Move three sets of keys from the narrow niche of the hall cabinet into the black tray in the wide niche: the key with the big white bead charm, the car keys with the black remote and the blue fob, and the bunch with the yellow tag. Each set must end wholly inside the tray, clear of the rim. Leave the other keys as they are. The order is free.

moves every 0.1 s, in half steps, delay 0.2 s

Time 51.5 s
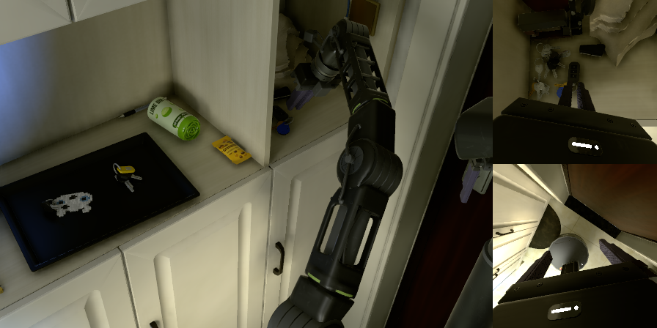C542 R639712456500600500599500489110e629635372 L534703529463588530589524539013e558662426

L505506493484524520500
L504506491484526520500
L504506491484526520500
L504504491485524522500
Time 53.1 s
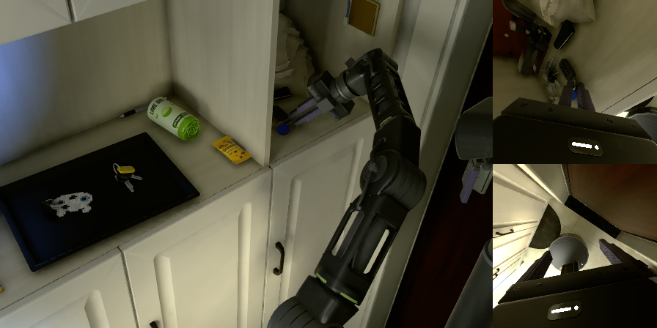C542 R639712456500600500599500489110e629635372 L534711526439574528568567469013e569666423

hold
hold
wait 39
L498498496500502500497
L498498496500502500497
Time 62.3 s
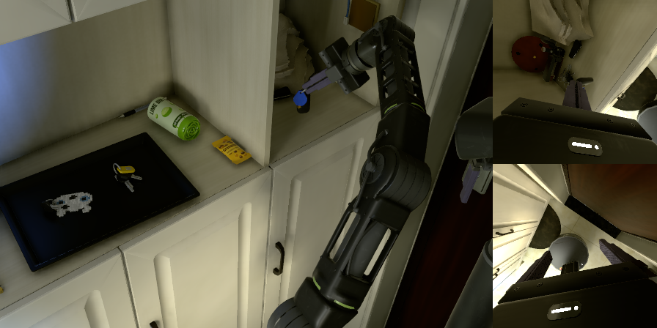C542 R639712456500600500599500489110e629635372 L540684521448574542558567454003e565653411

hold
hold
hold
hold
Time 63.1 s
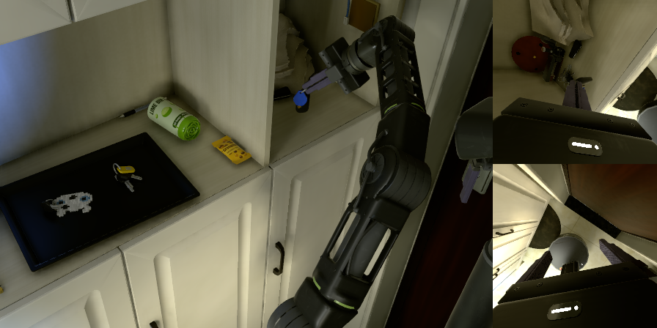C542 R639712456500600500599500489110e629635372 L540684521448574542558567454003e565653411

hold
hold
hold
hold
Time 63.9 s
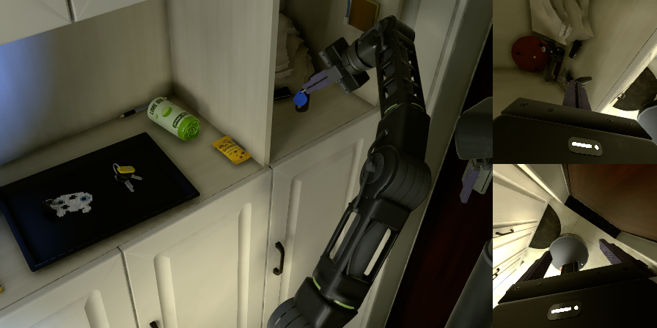C542 R639712456500600500599500489110e629635372 L540684521448574542558567454003e565653411

hold
L501498481
L506498460e513484461
L510496435e514476435
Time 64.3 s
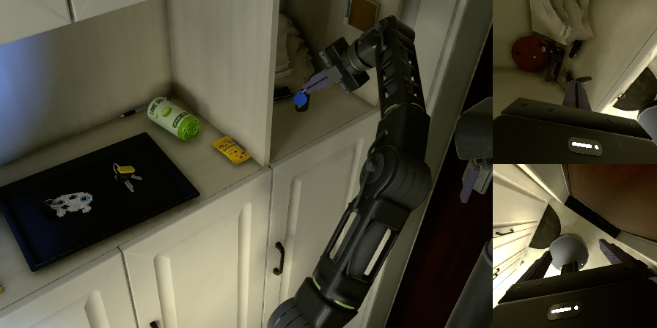C542 R639712456500600500599500489110e629635372 L540684521448574542558567454003e565653411

L512496414e511470416
L507496400e503468407
L495496395e495472404
L475496400497494499500
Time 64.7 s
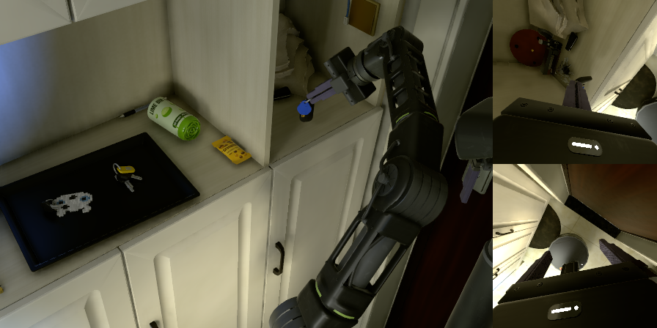C542 R639712456500600500599500489110e629635372 L542683508448574543558567454003e567648396

L455496406498492501500
L437498414498492501500
L425498422498492501500
L416498430498492501500
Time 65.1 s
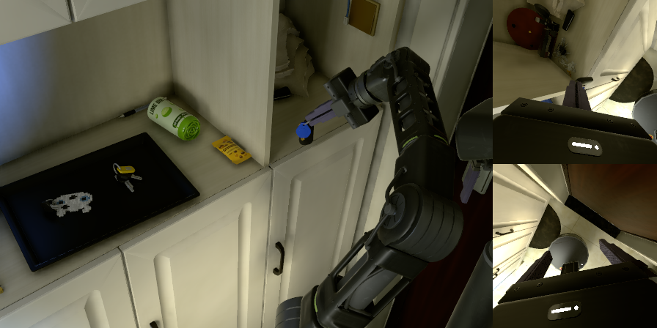C542 R639712456500600500599500489110e629635372 L538683487447574542559567455003e564642375

L409496438498492501500
L404498450498490501500
L400498459498490501500
L398498472501492502500
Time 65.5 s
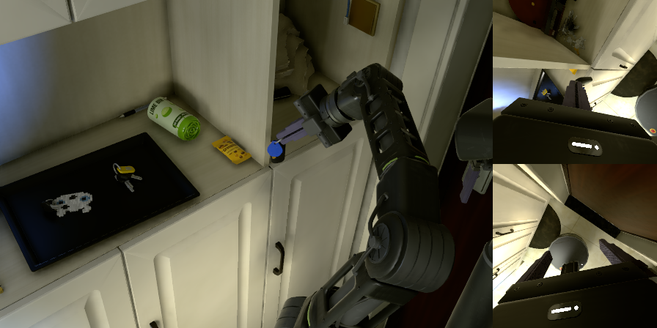C542 R639712456500600500599500489110e629635372 L520683471445574539561567458003e556640361

L396498482501494502500
L395498492501494502500
L395500501500494500500e495492532
L394500506501494502500
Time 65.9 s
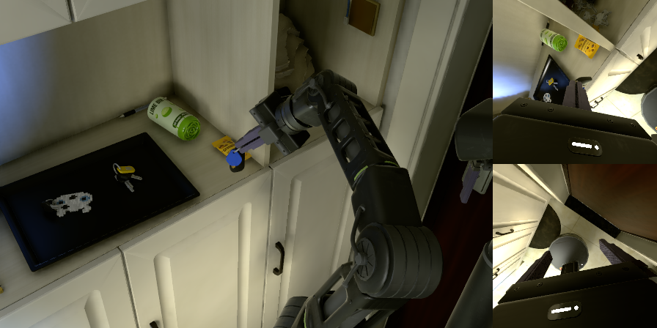C542 R639712456500600500599500489110e629635372 L498683465443574535563567461003e551639358

L394500506501494502500
L395500505501496502500
L396500507501496502500
L396500507501496502500
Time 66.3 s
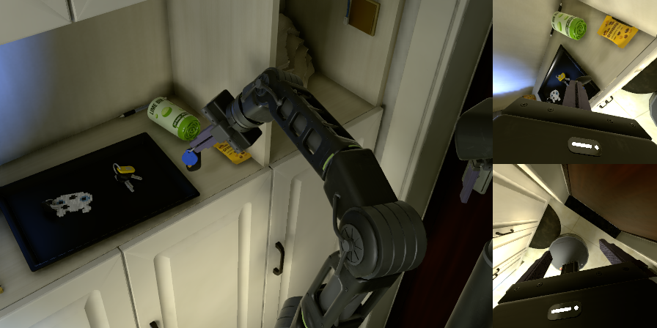C542 R639712456500600500599500489110e629635372 L475683466442575532565566464003e546636366

L396498507501496502500
L396498507501494502500e433498532
L396500507
L396500507503496501500e438504537
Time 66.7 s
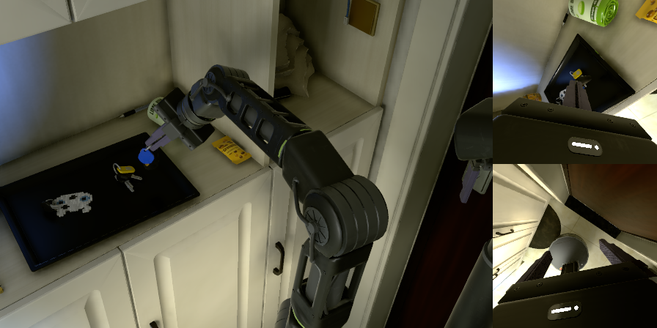C542 R638712456500600500599500489110e629635372 L451684467441575530566566465003e535634374

L402504504503494501500
L434528495
L470552482e504502511
L507550467
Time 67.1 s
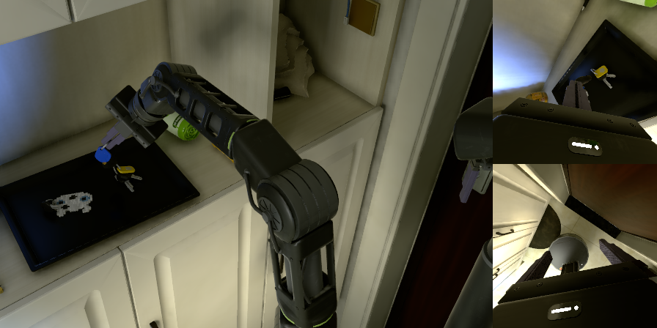C542 R638712456500600500599500489110e629635372 L429685469440575528568566468003e519635381

L531538453
L539536451
L534544454
L526560465e533500498
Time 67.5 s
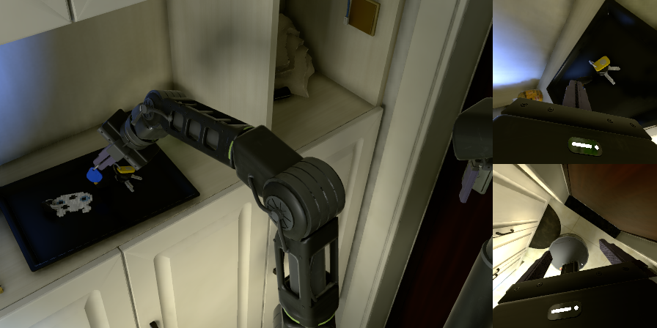C542 R638712456500600500599500489110e629635372 L427696463439574529567567469003e525635381

L514560481e521502509
L508540486e513502507
L507538487498498496514e500500504
L502530492
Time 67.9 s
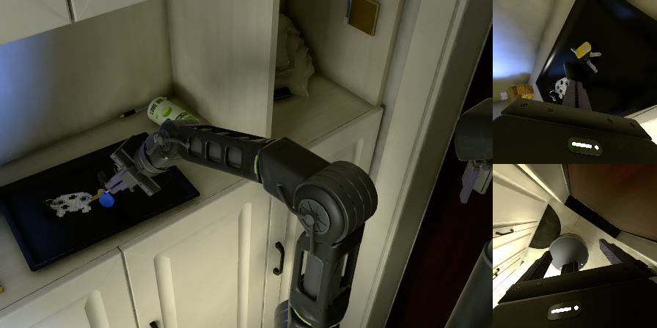C542 R638712456500600500599500489110e629635372 L433705456438573529567568469004e535635380

hold
hold
hold
L504496498
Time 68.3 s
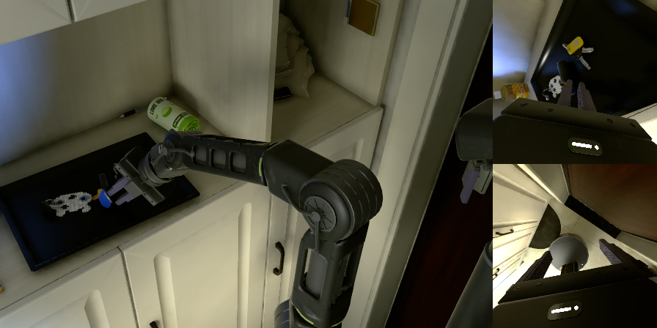C542 R639712456500600500599500489110e629635372 L434710454439574528567567469018e535635381

hold
hold
hold
hold
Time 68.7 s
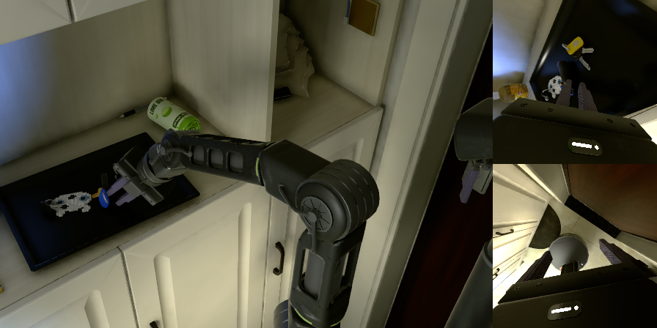C542 R638712456500600500599500489110e629635372 L434710454439575528568567469018e535635381

hold
hold
L509488495
L518476490500500500540
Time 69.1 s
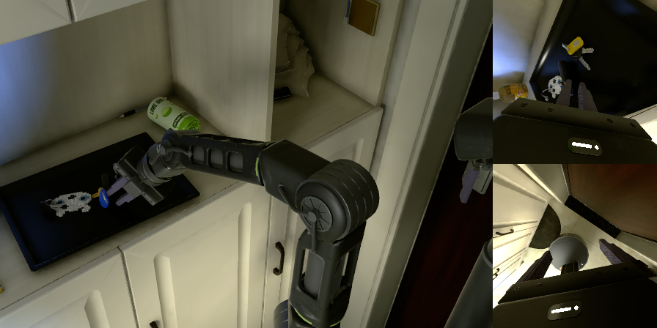C542 R638712456500600500599500489110e629635372 L434710454439575528568567469018e535635381

L528464485500500500540
L535456481500500500540
L539446476500500500540
L540438473500500500540
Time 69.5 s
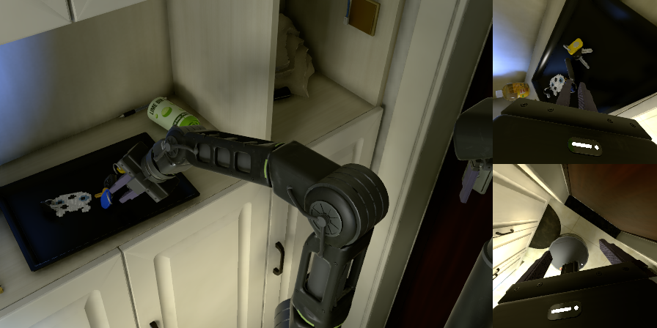C542 R638712456500600500599500489110e629635372 L437706453439575528568567469018e539635378

L540434473500500500540e560514485
L538436474e577522515
L531450481e569522530
L521468488e549520535
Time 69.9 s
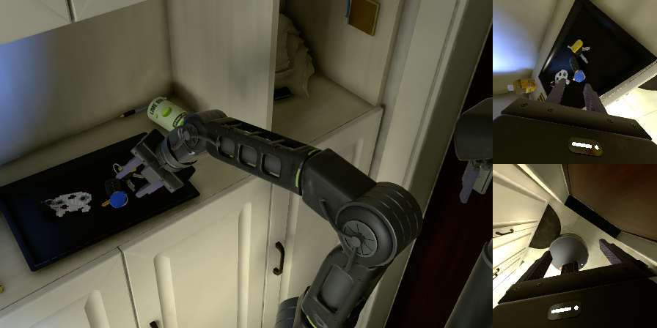C542 R638712456500600500599500489110e629635372 L446693447439574528567567469047e550637372

L508484493e527512524
hold
hold
hold
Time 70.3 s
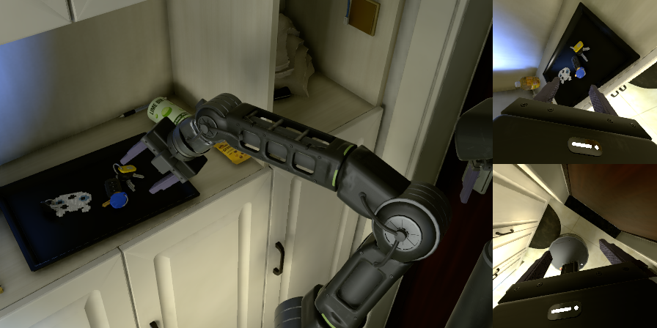C542 R639712456500600500599500489110e629635372 L451685445439574528567567469069e561641378

hold
hold
hold
hold
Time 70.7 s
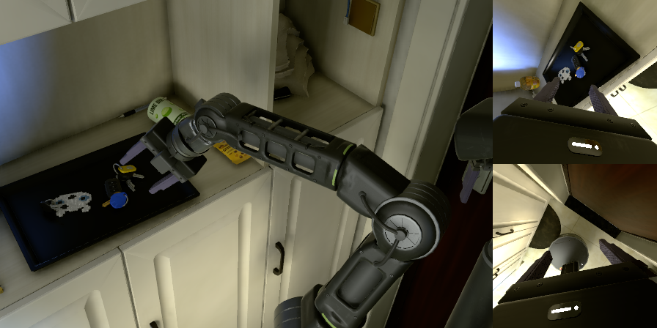C542 R638712456500600500599500489110e629635372 L451685445439574528568567469069e561641378

hold
hold
hold
hold
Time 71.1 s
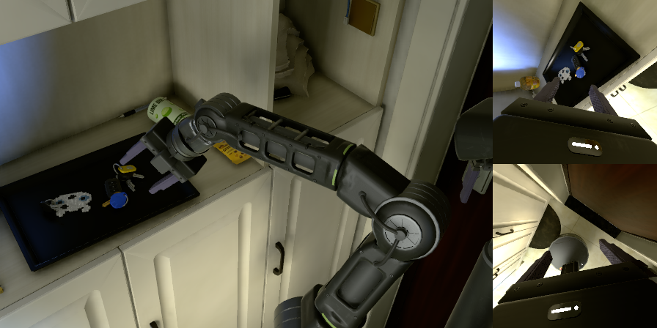C542 R638712456500600500599500489110e629635372 L451685445439574528568567469069e561641378

done
